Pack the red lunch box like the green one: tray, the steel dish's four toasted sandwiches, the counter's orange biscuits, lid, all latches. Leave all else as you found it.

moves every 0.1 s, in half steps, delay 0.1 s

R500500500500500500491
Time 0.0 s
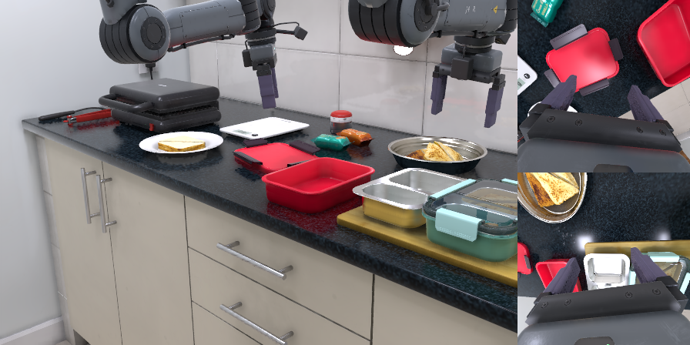C518 R593566527499599516575511435094e542509449 L504567586513599501492502400094e445521513

R494504496504492498500
R483508489508478495475
R473516482513462491500
R464520476519450489475
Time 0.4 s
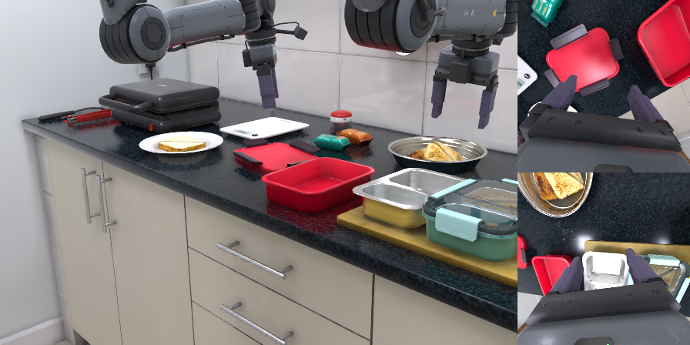C518 R590567525500598522585512449069e539512445 L504567587513599500492502400094e445521513

R460522473521442487500
R458522475521440487490e513518429
R456522475523440490500e531510422
R456522471524442494500e539502419
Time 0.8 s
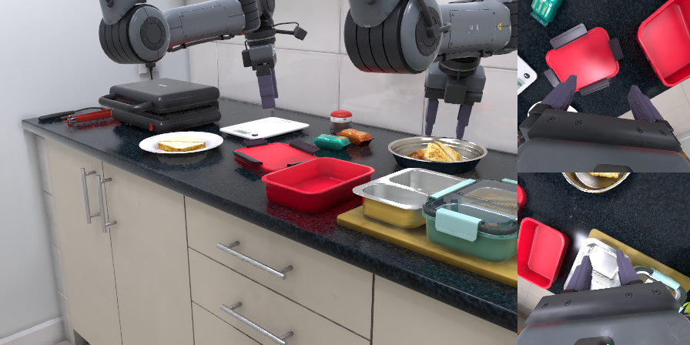C518 R581572519496593537599507492045e541517429 L504567586513599500492502400094e445522513

R452522471524442498500e547492423
R450522471526440504500e555482432
R450520471526440506500e558474444
R452520469526440506500e559470456
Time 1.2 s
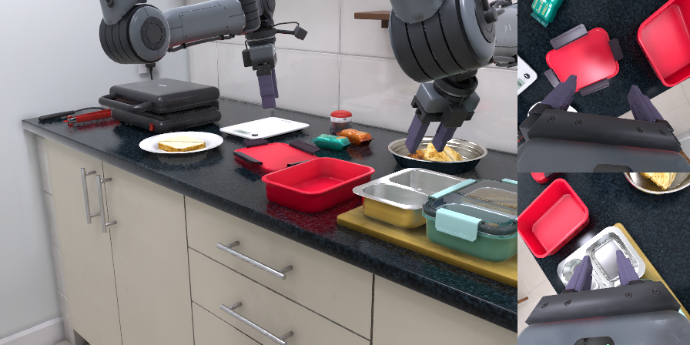C518 R569577513476585548593505538045e551514414 L504567586513599500492502400094e445521513

R458516473522448504500e554468470
R469512480518460505500e561462480
R481508487512474503500e553464488
Re528480494
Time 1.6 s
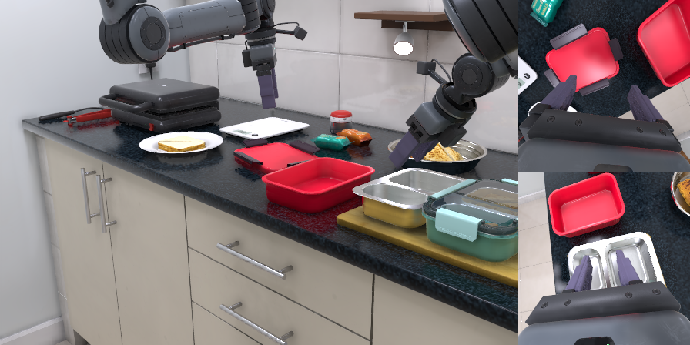C518 R562580508459577549576500565045e563506409 L504567586513599501492502400094e445522513

R500500498
hold
hold
hold
hold
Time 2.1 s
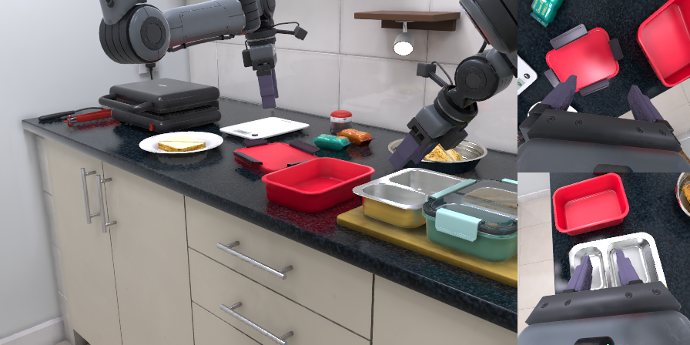C518 R562580508458577549576500565045e564506409 L504567586513599500492502400094e445521513

R502500502
hold
hold
hold
R500520500e510492505
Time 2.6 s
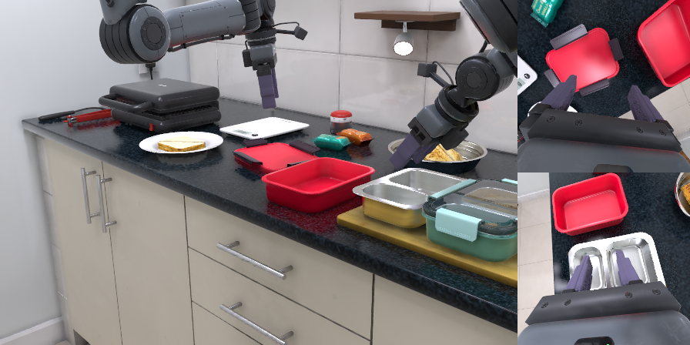C518 R562580508458577549576500565045e564506409 L504567586513599500492502400094e445521513

R500540500e521484511
R500546498e521484515
R500544498500498500500e515488517
R500544498e511492521
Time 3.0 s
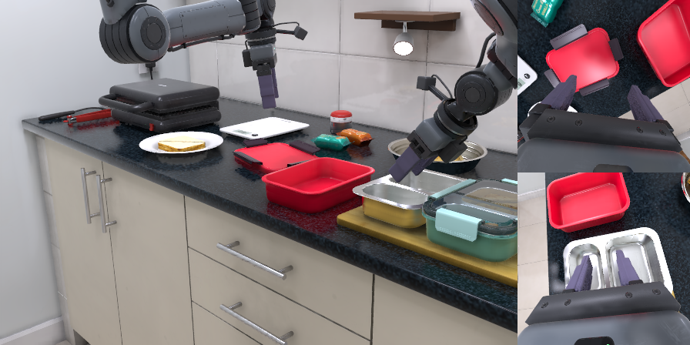C518 R562588508458577548576500566045e568502412 L504567586513599501492502400094e445521513

R500542500e509492521
R500526498
hold
hold
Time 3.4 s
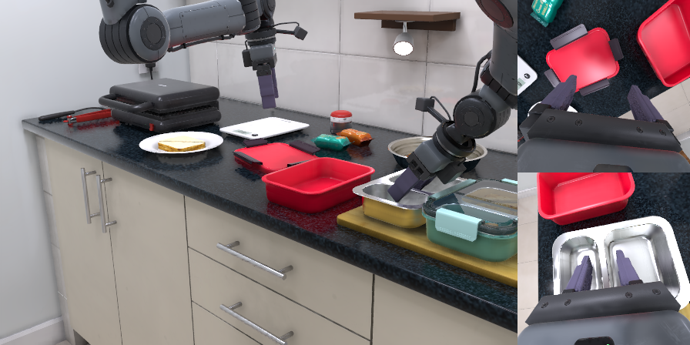C518 R562595508457577548575500566045e569501415 L504567587513599501492502400094e445521513

R500500500500500500478
hold
hold
hold
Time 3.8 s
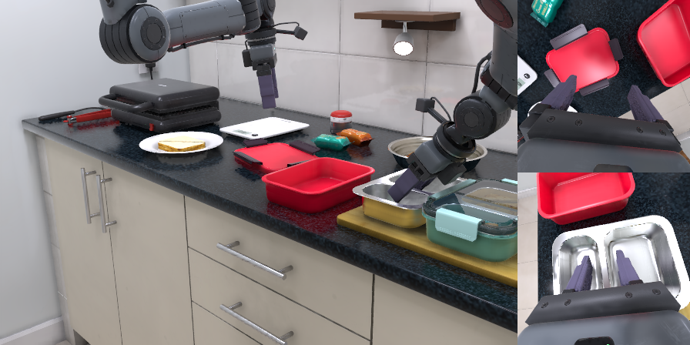C518 R562595508457577548575500566033e569502415 L504567586513599501492502400094e445521513

hold
hold
R500500500500500500477
hold
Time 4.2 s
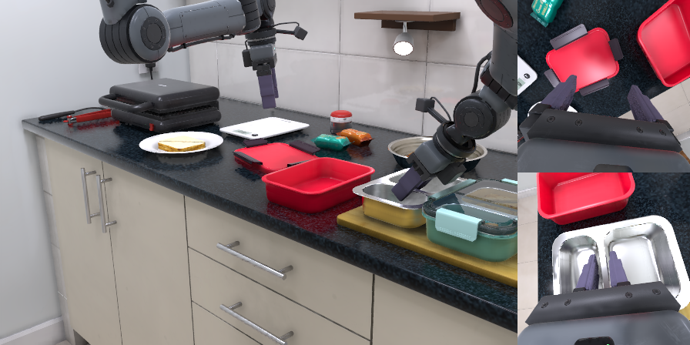C518 R562595508457577548575500566014e569501415 L504567586513599500492502400094e445521513

hold
hold
hold
hold
R498484502e512490493
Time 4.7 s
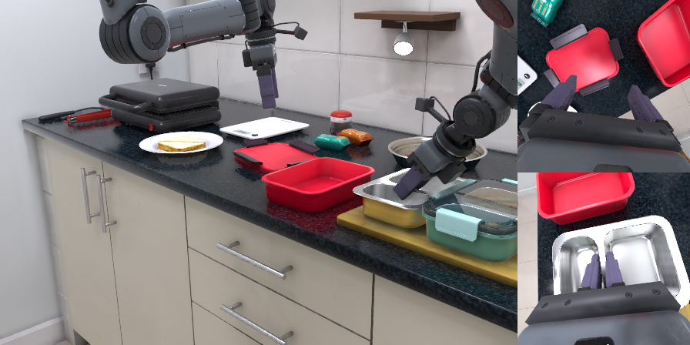C518 R562595508458577548575500566013e570501415 L504567586513599500492502400094e445521513

R496464504e521480485
R493446511e529470482
R483440515e527472484
R466452528
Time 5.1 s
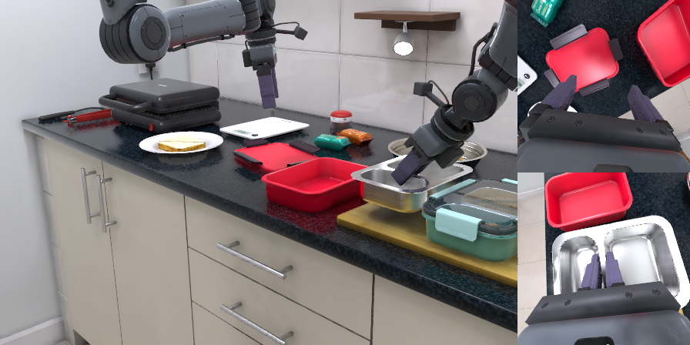C518 R559583510458577548575500566013e575496412 L504567586513599500492502400094e445521513

R445474542500498500500
R430490555
R424496561500498500500
R420498562500496500500
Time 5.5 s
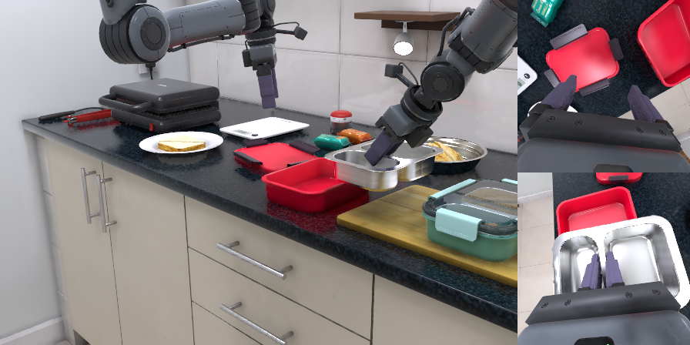C518 R543581522457577547574500567013e572499419 L504567586513599501492502400094e445522513

R420500562
R420502562500498500500
R420504560
R435508549502498500500
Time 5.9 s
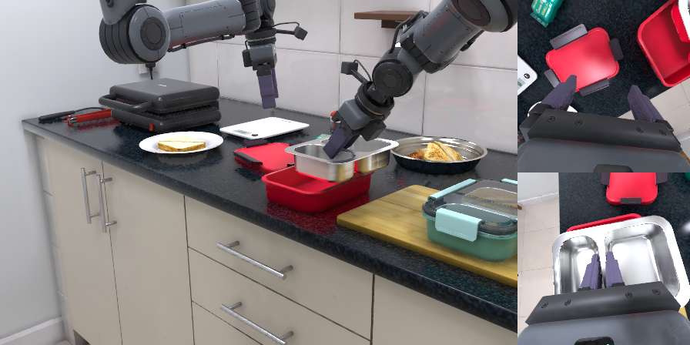C518 R528582534456577546573500568013e565503432 L504567586513599501492502400094e445522513

R456510535e468512534
R479506515e479510517
R492502505
R502500500500500500500
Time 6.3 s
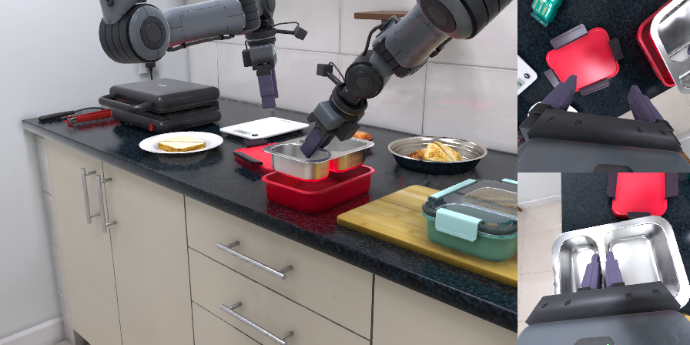C518 R522583539456577547572500569013e560505437 L504567586513599500492502400094e445521513

hold
R500502500
R502520500
R502540500
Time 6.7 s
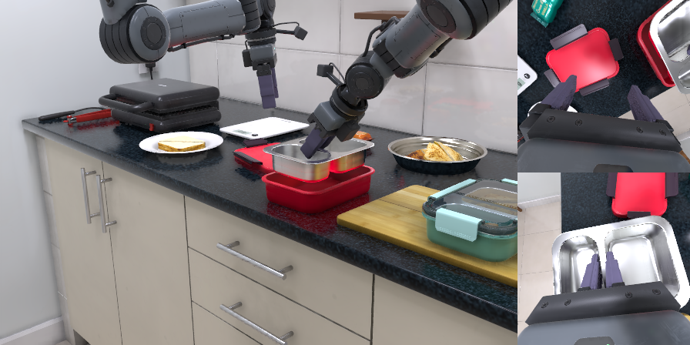C518 R522585539456577547572500569013e560505437 L504567586513599500492502400094e445521513

R502548502
R500548500
R500540500e491498521
R502530500500500498510e497494518
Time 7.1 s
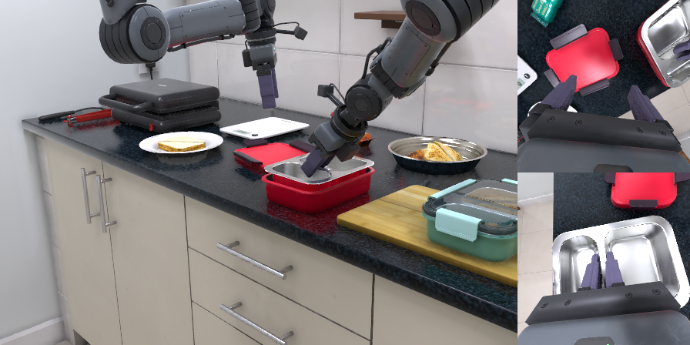C518 R522596539456577547572500569013e557505441 L504567586513599501492502400094e445521513

R504514502500500498504
R500506498
hold
R500500500500500502512
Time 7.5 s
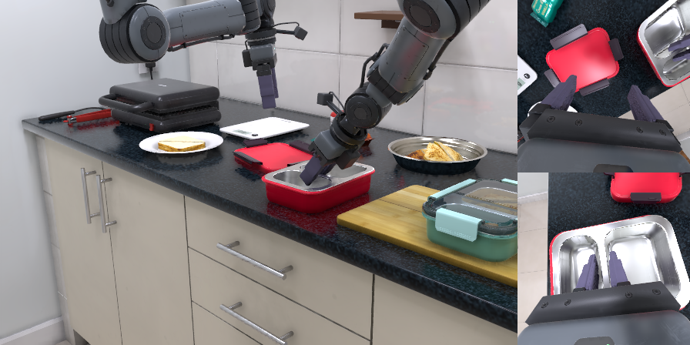C518 R522598539456577546572499569017e556505443 L504567586513599500492502400094e445521513

R500500500
hold
hold
hold
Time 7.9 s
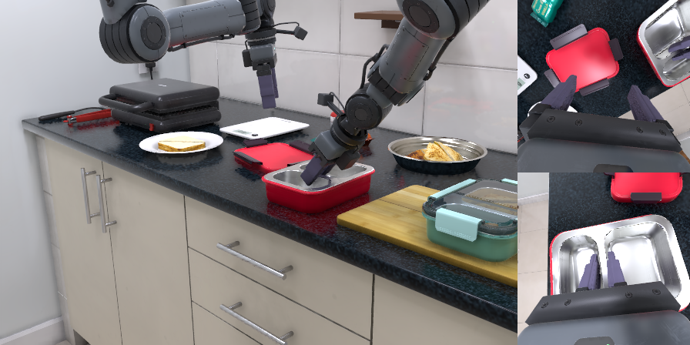C518 R522598539456577546572500569034e556505443 L504567586513599500492502400094e445521513

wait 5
R498500500
hold
hold
hold
R500482500
R500464500
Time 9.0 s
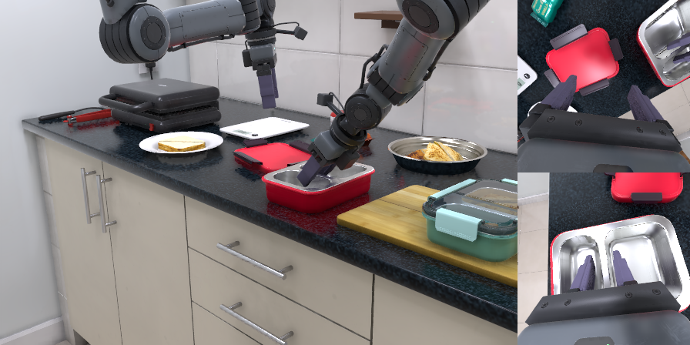C518 R522597539456577546572500569035e557505442 L504567586513599500492502400094e445521513

R502446500
R500436500
R500440500
R500456500
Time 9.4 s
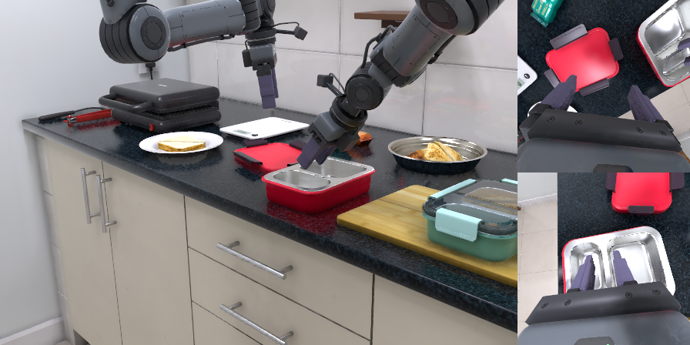C518 R522583539456577547572500569035e563502438 L504567586513599500492502400094e445521513

R500478500
R500494500
hold
hold
B503501503
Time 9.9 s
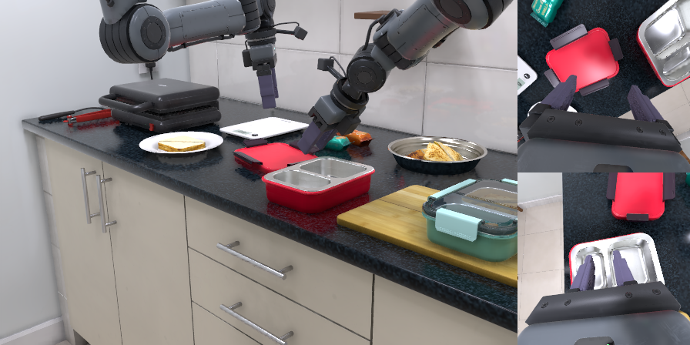C518 R522581539456577546572500569035e564502437 L504567586513599500492502400094e445521513

B511505512
B523510524
B535515536
B545519545
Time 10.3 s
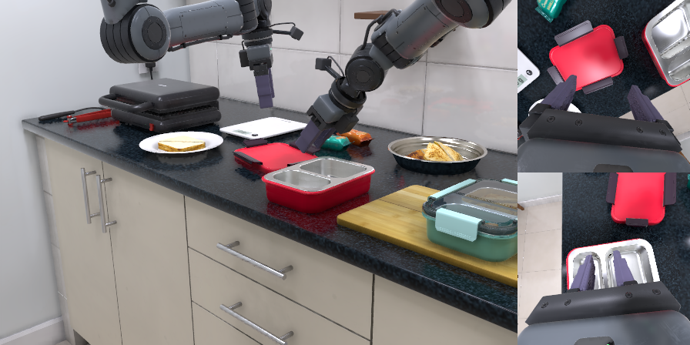C518 R520581551453577543567500574035e569502453 L499568597513599501499502400094e445521520

R500498504 B552523552
B555525556
B555525557
B553524555
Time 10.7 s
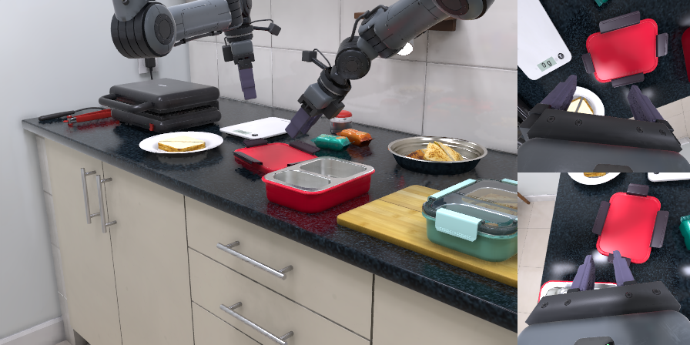C518 R514580580447577536556500583035e577502494 L487567622513599503513502401094e444521540

B548522550
B541519542
B531514532
B520508521
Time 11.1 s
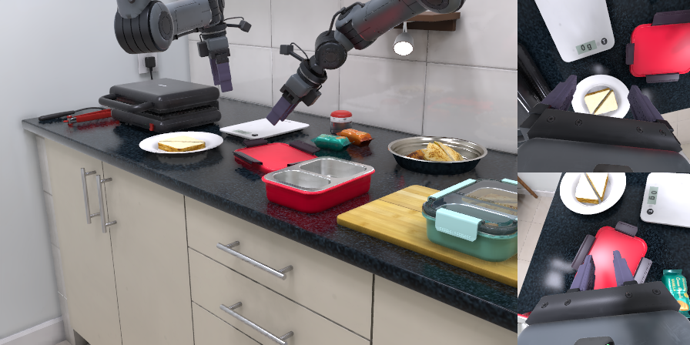C518 R503580608442577527543500591035e578502528 L469567646512599505528502404094e441521555

hold
hold
hold
hold
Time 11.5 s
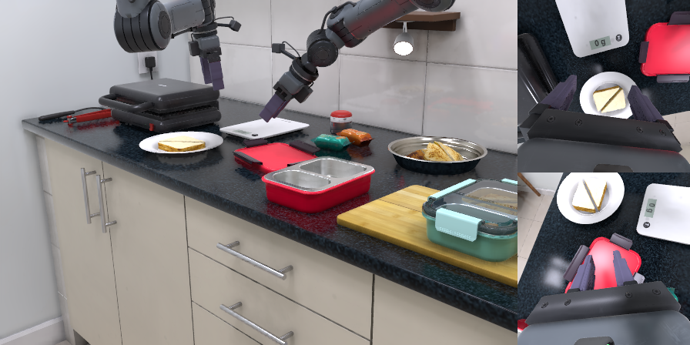C518 R502581609442577526541500591035e579502531 L467568647512599505529501404094e440521556

hold
hold
hold
R526500492500504498504
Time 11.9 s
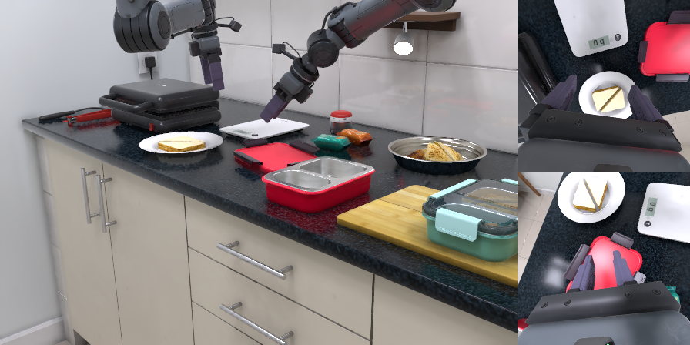C518 R502581610442577527541500591035e579502531 L467567647512599505529502404094e440521557

R555502484498510498511
R589506476496516498500
R604504471496518496519
R610504468496520496500
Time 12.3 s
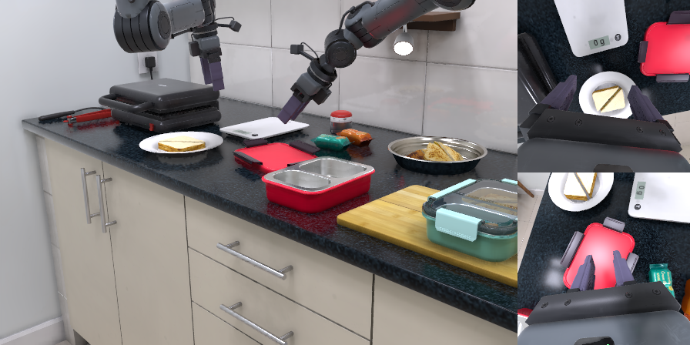C518 R519581605446579531551501586035e589500521 L467567647512599505529502404094e440521557

R612504470498520496526
R612504470498520496500
R612504468496520496508
R610504468496520496500e536480445
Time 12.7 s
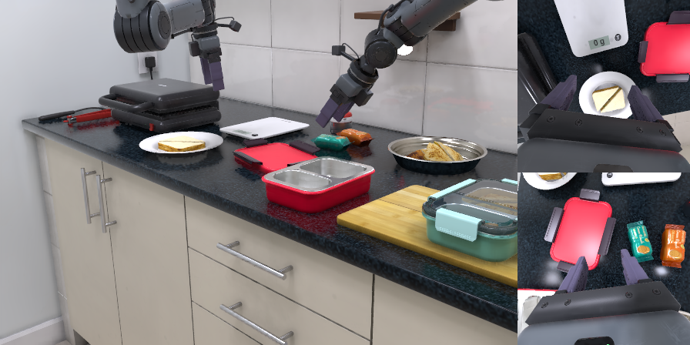C518 R544582598454581536564501577068e600495509 L467567647512599505529502404094e440521557

R612506468496520496507e531480448
R612506468496520496500
R612504470496520494507
R612504468496520494500
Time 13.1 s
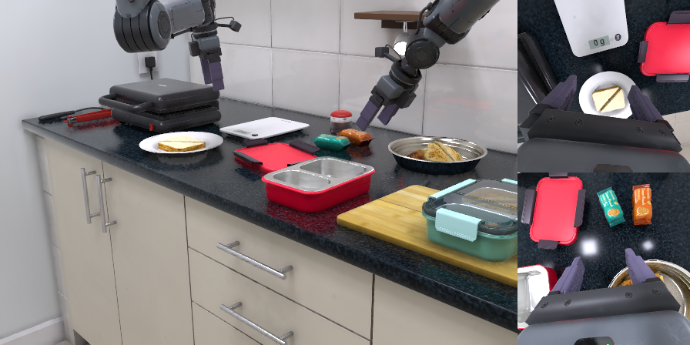C518 R569583591463584540575501566082e607490498 L467567647512599505529502404094e440521557

R612504468496520496508
R612504468498520496500
R608504469498518496504
R590504472496516496500
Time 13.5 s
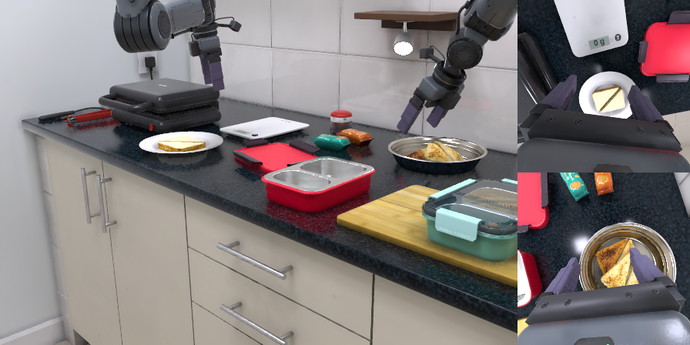C518 R593584584471586543584501555094e611484491 L467567647512599505529502404094e440521557

R567502481498512496500
R534502492
R510502497500502500500
hold
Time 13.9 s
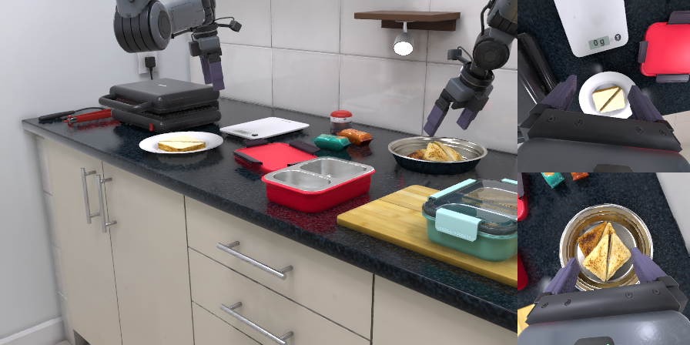C518 R602584582475586544587500550094e612483489 L467567647512599505529502404094e440521557

hold
R500506500492512501500
R502512500484526503500
R502516502476538504500
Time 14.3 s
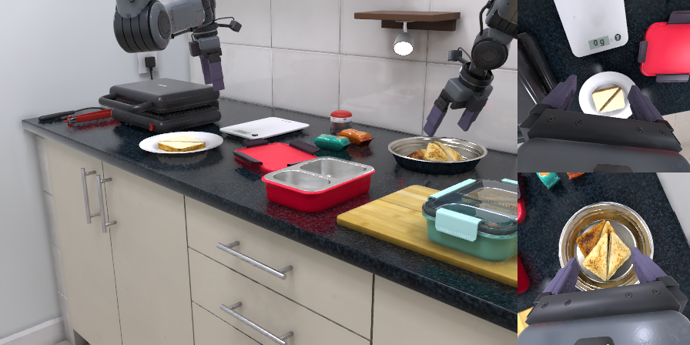C518 R603585582478589541591504541094e612484490 L467567647512599505529502404094e440521557

R504520500470548504500
R504520502468552506500
R504520502470552508500
R502520500471552514500
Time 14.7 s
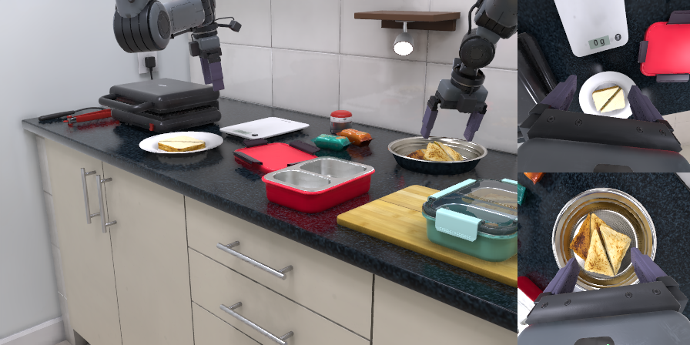C518 R603590582486596525599515497094e608488498 L467567647512599505529502404094e440521557

R500520500473552518500
R498520502477548516500
R498520500479542513500
R498526500485526511500
